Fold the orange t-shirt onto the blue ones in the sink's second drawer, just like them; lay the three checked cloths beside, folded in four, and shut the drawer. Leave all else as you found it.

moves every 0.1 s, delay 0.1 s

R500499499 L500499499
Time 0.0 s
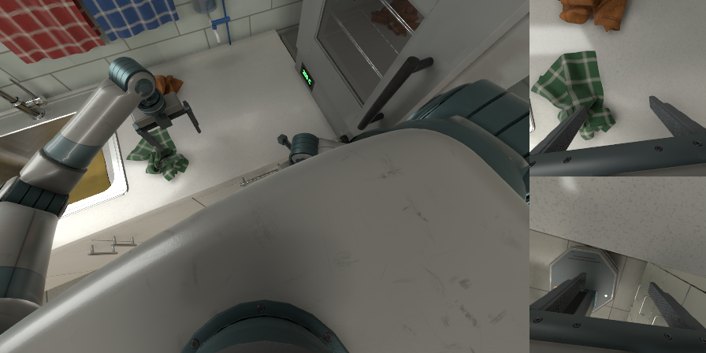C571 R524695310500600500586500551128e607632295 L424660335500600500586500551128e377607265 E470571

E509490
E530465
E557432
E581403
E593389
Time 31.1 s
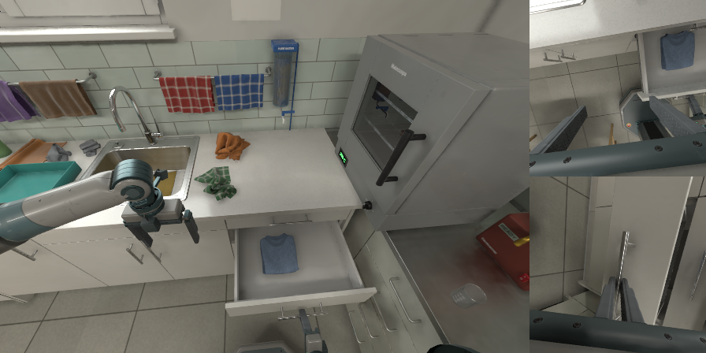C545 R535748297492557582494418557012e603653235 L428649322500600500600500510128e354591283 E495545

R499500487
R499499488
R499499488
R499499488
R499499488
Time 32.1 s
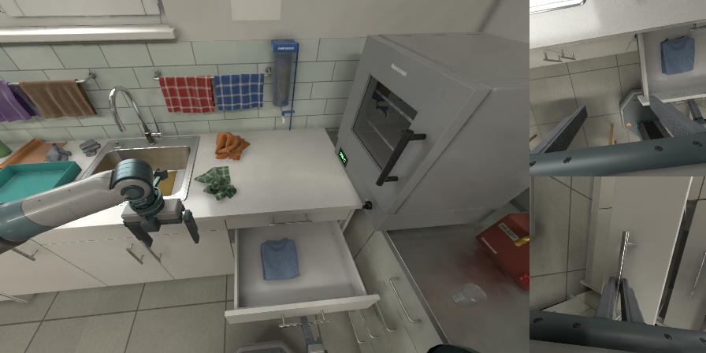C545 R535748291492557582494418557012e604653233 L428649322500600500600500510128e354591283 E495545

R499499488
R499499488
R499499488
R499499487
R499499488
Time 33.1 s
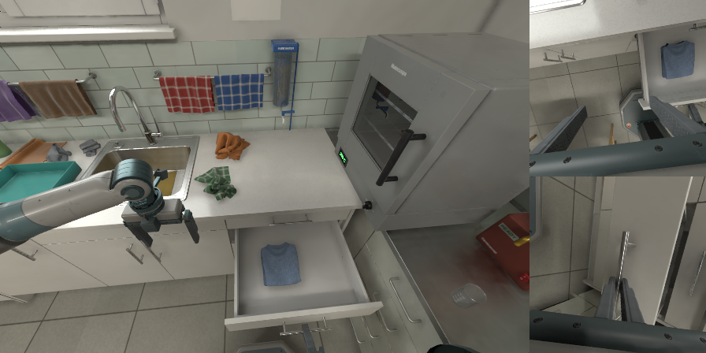C545 R536748285492557582494418557012e605652229 L428649322500600500600500510128e354591283 E495545

R500499488
R500499488
R500499488
R500499488
R500498488
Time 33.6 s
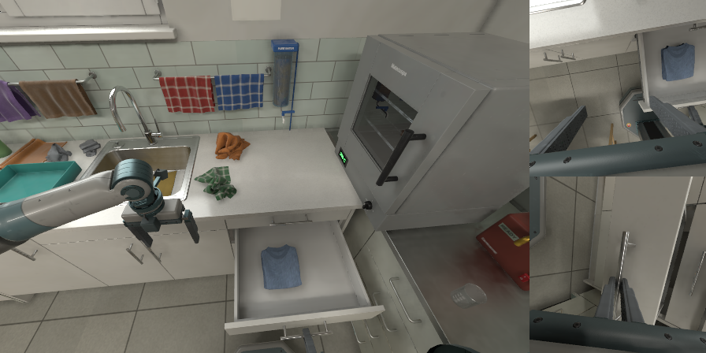C545 R536748281492557581494418557012e605652227 L428649322500600500600500510128e354591283 E495545

R500498489
R500498489
R500498489
R500498488
R500498488
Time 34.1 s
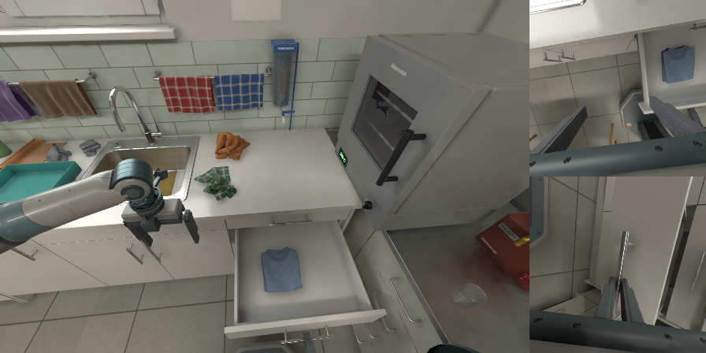C545 R537748278492557581494418557012e605652226 L428649322500600500600500510128e354591283 E495545

R500498488
R500498488
R500498488
R500498488
R500498488
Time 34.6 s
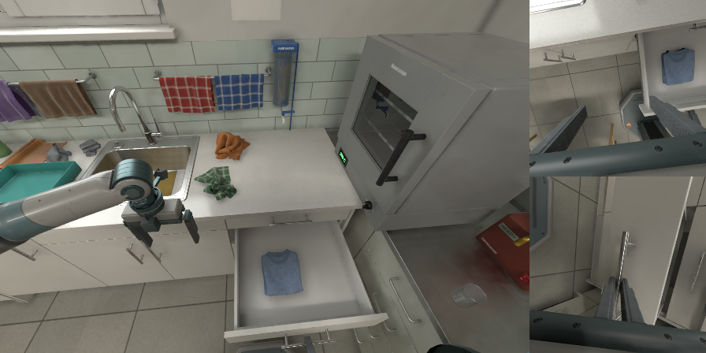C545 R537748275492558581494418557012e605651224 L428649322500600500600500510128e354591283 E495545

R500498488
R500498488
R500498488
R500498488
R500498488
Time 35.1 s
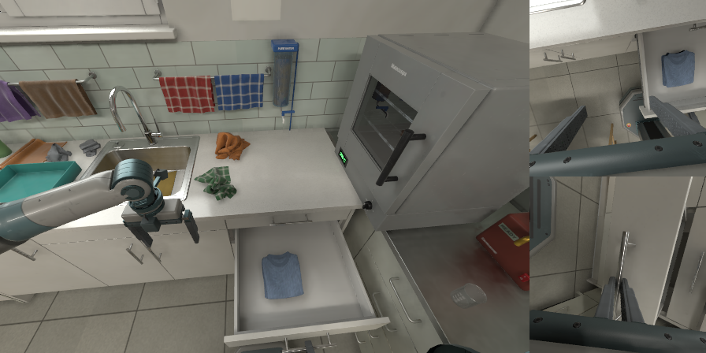C545 R537748272492558581494418557012e605651222 L428649322500600500600500510128e354591283 E495545

R501498488
R500498490e502498500
Re502499502
R500498495
hold
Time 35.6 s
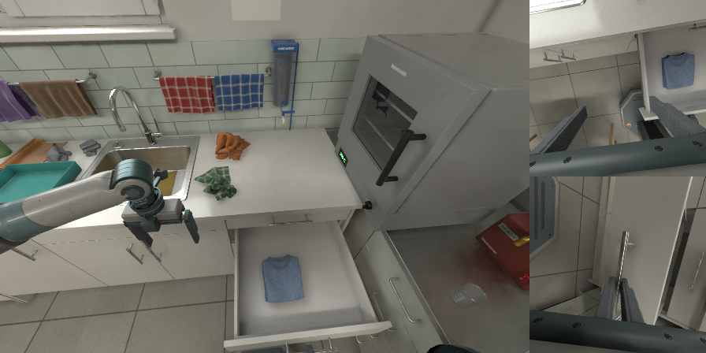C545 R538748269492558581494418557012e605651222 L428649322500600500600500510128e354591283 E495545

hold
E500502
E500517
E500540
E500559
E500557
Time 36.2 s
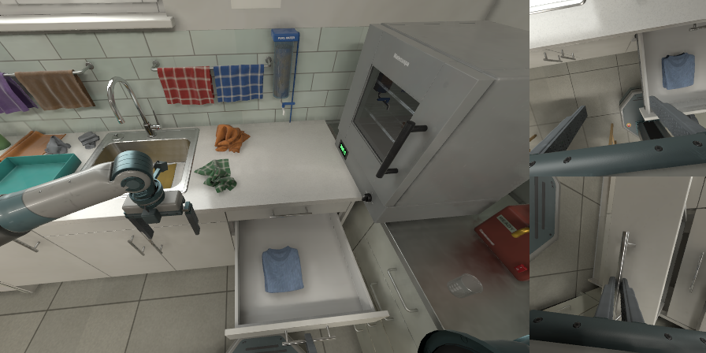C547 R538747269492558581494418557012e605650222 L428648323500600500600500510128e354590284 E495547

hold
hold
hold
hold
hold
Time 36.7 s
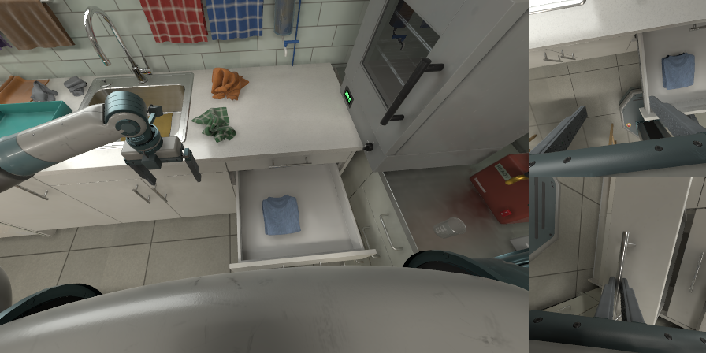C560 R538742272491558581494418557012e605646225 L428643325500600500600500510128e354585286 E495560

hold
hold
R500499499500500500500
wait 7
R500499499500500500510
R500499499500500500507
R500498497500500500522
R501496494
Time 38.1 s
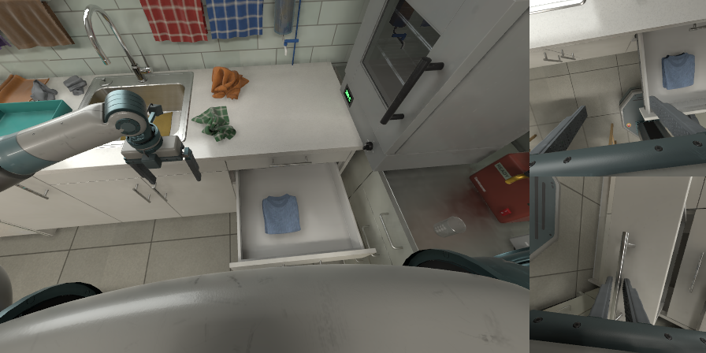C560 R537742272491558581494418557019e605646225 L428643325500600500600500510128e354585286 E495560

R502491489500500500516
R503480485
R504468482500499500506
R504456486
R505448493500500500505
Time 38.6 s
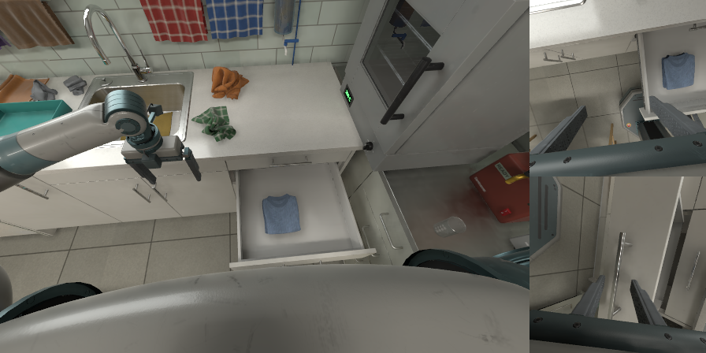C560 R538737268491558581494419558052e608644222 L428643325500600500600500510128e354585286 E495560

R505443500e530480499
R506442503500501501503e529480501
R506445511500502501500e526483505
R506451520498505503500
R506460532496509504500
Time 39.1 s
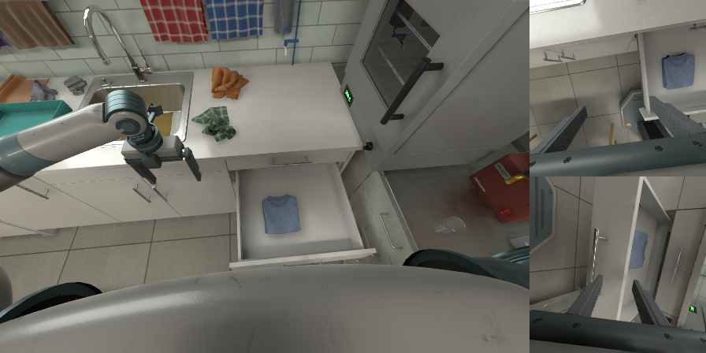C560 R540716267492559580494419559060e620636221 L428644325500600500600500510128e354585286 E495560

R506468542494513505504
R506473549493515506500
R506476552493516507500e498505523
R506476552492516507500e496507526
R505477551492516507503e494509529
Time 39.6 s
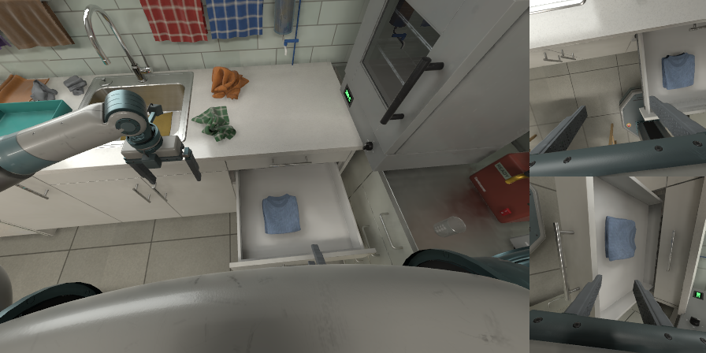C560 R542703283500565576510425565064e623634227 L428643325500600500600500510128e354585286 E495560

R505476551492517507500e491510530
R505477551492517507500
R506476551492517507500
R505477551492516507503
R505476549492516507500
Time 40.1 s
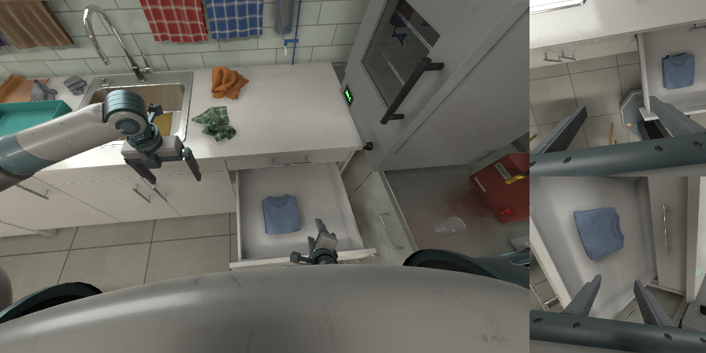C560 R544695302509573567530433568067e620638239 L428643325500600500600500510128e354585286 E495560

R505475548492516507503
R504472542491516509500
R504469537491516511503e487505537
R503467532491515513500
R504466529491515514503
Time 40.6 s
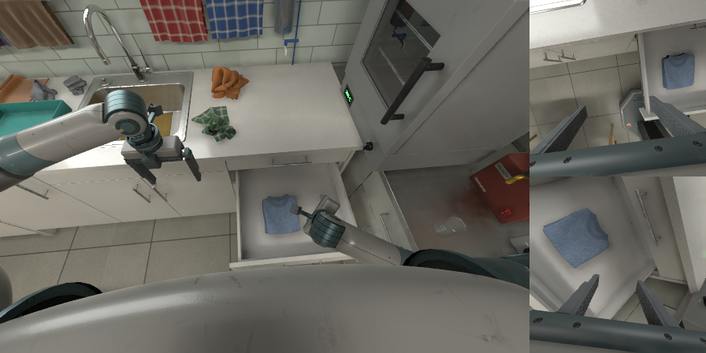C560 R546685322514583554554448566076e613642252 L428643325500600500600500510128e354585286 E495560

R504465528491515514500
R503465528492515514503
R503465528492515514500
R503465528491515514503
R502464528491515514500e490492541
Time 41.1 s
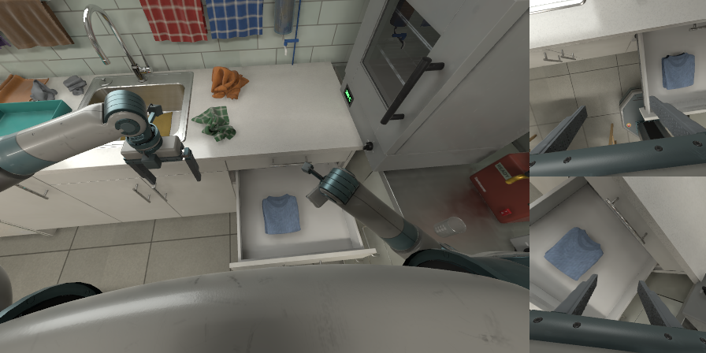C560 R547671334507591541575468558082e608642264 L428643325500600500600500510128e354585286 E495560

R502464528491515514503e500483547
R502464528492515514500e509475550
R503465528492515513500e514470548
R503468524493513512500e515470541
R502474520494510510500e514473533
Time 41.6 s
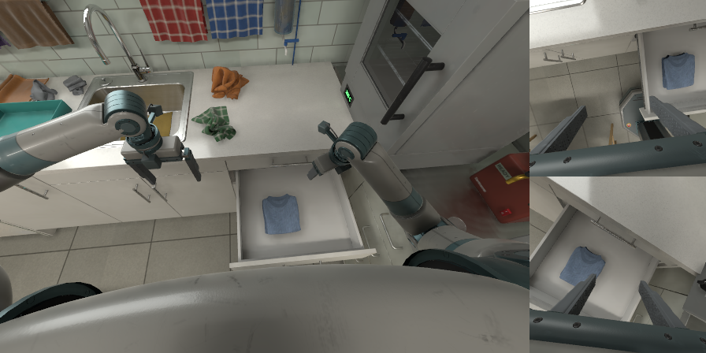C560 R548659344498595530588488546088e608636281 L428643325500600500600500510128e354585286 E495560

R501483512496507507500e511481521
hold
hold
hold
hold
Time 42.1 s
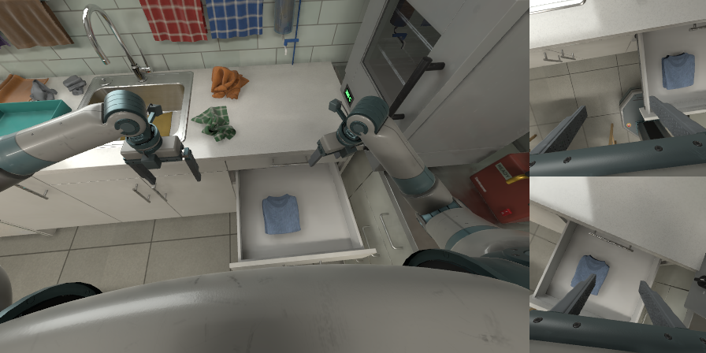C560 R548651351491597524594500535088e612629290 L428643325500600500600500510128e354585286 E495560

hold
B503505498
B508514494
R499499500 B514525488
B519535484
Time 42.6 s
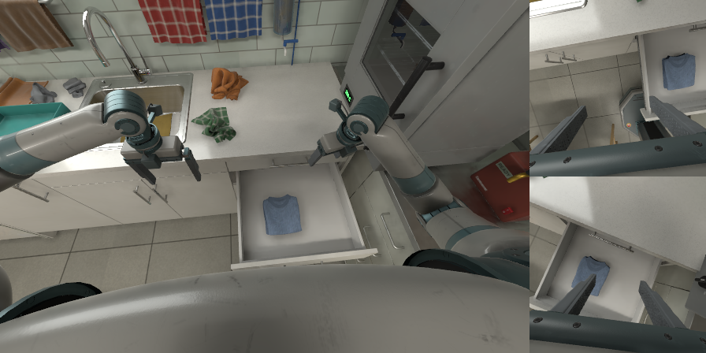C560 R547651351490597524594501535088e610629291 L428643325500600500600500510128e352585287 E495560

B524543480
B529549477
B532554475
B532557474
B532557474
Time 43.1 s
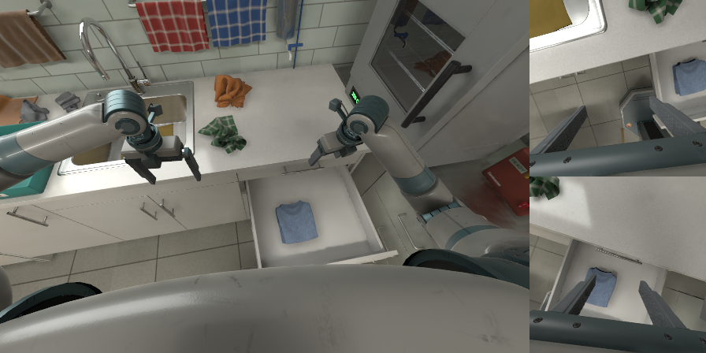C560 R548651351490597524594501535088e615629290 L428643325500600500600500510128e356585283 E495560

B532554474
B530551476
B526545479
B521538483
B516529486
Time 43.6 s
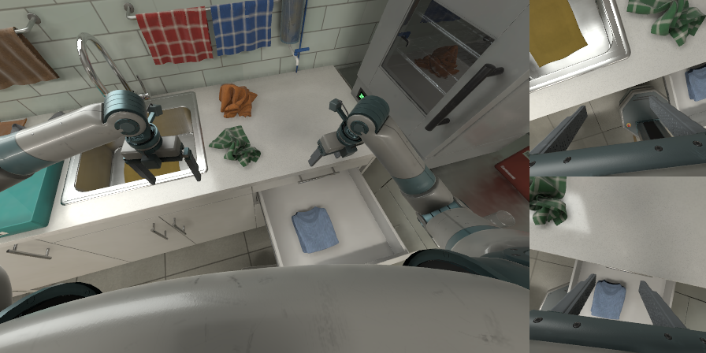C560 R549651351491597524594500535088e615629289 L429643324500600500600500510128e356585283 E495560

B511519491
B505508495
B506506493
B515513482
B528524468
